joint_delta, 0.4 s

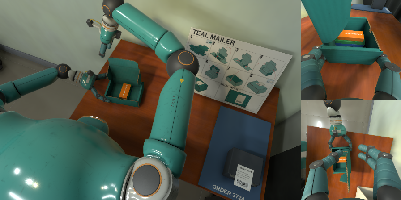R joints 110 24 -67 71 100 -80 62, 500 138 996, -4 34 -94, 99 14 0, 37, tips 0 -28 145, 12 26 146, -12 26 147. L joints 31 55 -32 100 117 -46 12, 434 123 783, 14 -90 -41, -99 -15 0, 111, tips 0 65 146, 12 -62 147, -12 -63 147. Torso joints 440. Base. Camera 22 -250 1644, 43 17 -89, 34 -94 -1

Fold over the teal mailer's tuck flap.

R378598586592530604427500t500500500i500500500m500500500 L501498498496500497501485t500487503i500513502m500513502
